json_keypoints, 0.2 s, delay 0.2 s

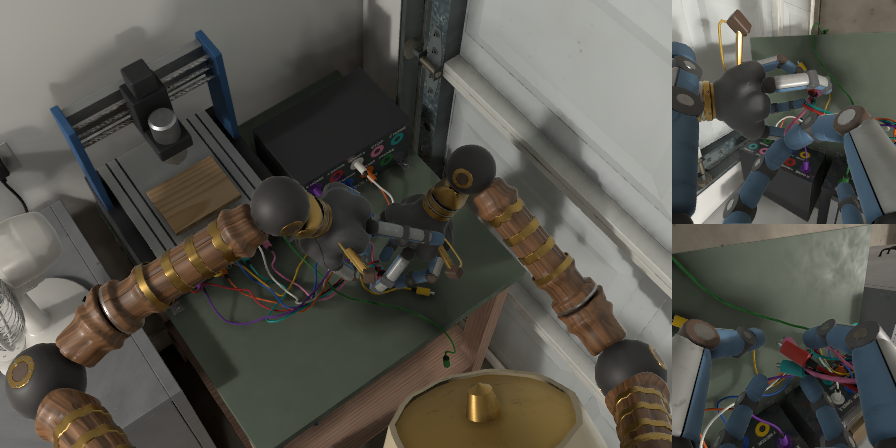R 677 11 957, -17 52 -84, 45 80 40, 63, tips 0 -41 179, 41 0 179, 0 42 179, -41 0 179. L 656 42 1120, 26 -45 -85, -91 17 -37, 0, tips 0 14 163, 123 0 175, 0 -2 163, -116 0 177. Base. Camera 4 114 2301, 50 -2 -87, -9 -100 -3
{"right": {"points": [696.6, -51.3, 1057.7, 657.8, -22.3, 940.3, 695.6, 43.8, 973.5], "thumb": [0.0, -41.2, 178.6], "index": [41.3, -0.2, 178.5], "middle": [-0.2, 41.5, 178.7], "ring": [-40.9, 0.3, 179.2]}, "left": {"points": [624.8, 95.7, 1222.5, 646.5, 43.3, 1116.3, 664.8, 39.9, 1123.6], "thumb": [0.0, 14.5, 162.6], "index": [122.7, -0.1, 174.9], "middle": [0.0, -1.8, 162.6], "ring": [-115.6, -0.2, 176.9]}, "base": [0.0, 0.0, 0.000]}

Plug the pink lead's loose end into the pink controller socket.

{"right": {"points": [702.7, -78.6, 1065.9, 664.6, -45.4, 949.4, 704.5, 18.5, 984.2], "thumb": [0.0, -41.2, 179.2], "index": [41.0, -0.2, 178.6], "middle": [-0.2, 41.4, 178.7], "ring": [-40.7, 0.2, 179.3]}, "left": {"points": [624.8, 95.7, 1222.8, 646.5, 43.4, 1116.5, 664.8, 40.0, 1123.9], "thumb": [0.0, 7.2, 156.9], "index": [129.0, 0.0, 170.1], "middle": [0.0, 8.7, 154.2]}, "base": [0.1, 0.0, 0.000]}
